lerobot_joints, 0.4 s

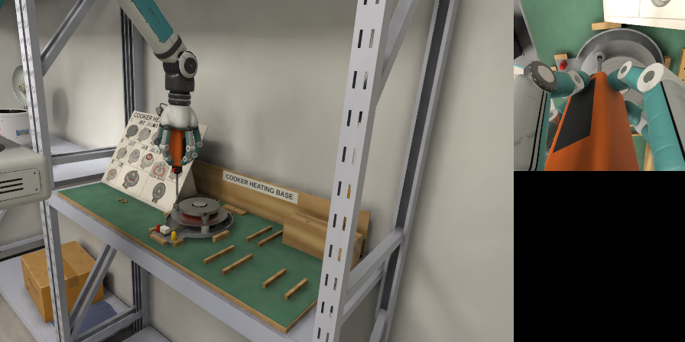R joints -3 23 112 1 47 62, 542 27 208, -2 1 -100, 50 -87 -2, 41, tips 0 -28 146, 25 -10 146, 17 23 145, -18 23 145, -26 -10 146. Torso joints 839. Base. Camera -56 -703 451, 77 58 -28, 62 -78 6
{"j1.pos": -2.7, "j2.pos": 22.7, "j3.pos": 112.0, "j4.pos": 1.0, "j5.pos": 46.6, "j6.pos": 62.2, "grip.pos": 26, "thumb_x.pos": 0.0, "thumb_y.pos": -27.7, "thumb_z.pos": 146.3, "index_x.pos": 25.0, "index_y.pos": -9.6, "index_z.pos": 145.6, "middle_x.pos": 16.6, "middle_y.pos": 23.0, "middle_z.pos": 145.0, "ring_x.pos": -18.3, "ring_y.pos": 22.6, "ring_z.pos": 145.0, "little_x.pos": -25.5, "little_y.pos": -10.1, "little_z.pos": 146.1, "t1.pos": 839.0, "forward.pos": 0.0, "left.pos": 0.0, "turn_left.pos": 0.0}

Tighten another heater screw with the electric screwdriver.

{"j1.pos": -2.8, "j2.pos": 22.9, "j3.pos": 112.3, "j4.pos": 1.0, "j5.pos": 45.9, "j6.pos": 62.3, "grip.pos": 17, "thumb_x.pos": 0.5, "thumb_y.pos": 12.8, "thumb_z.pos": 115.8, "index_x.pos": -21.0, "index_y.pos": -1.6, "index_z.pos": 108.5, "middle_x.pos": 7.6, "middle_y.pos": -14.0, "middle_z.pos": 121.9, "ring_x.pos": -5.7, "ring_y.pos": -12.6, "ring_z.pos": 121.1, "little_x.pos": 20.4, "little_y.pos": 1.8, "little_z.pos": 107.2, "t1.pos": 838.8, "forward.pos": 0.0, "left.pos": 0.0, "turn_left.pos": 0.0}
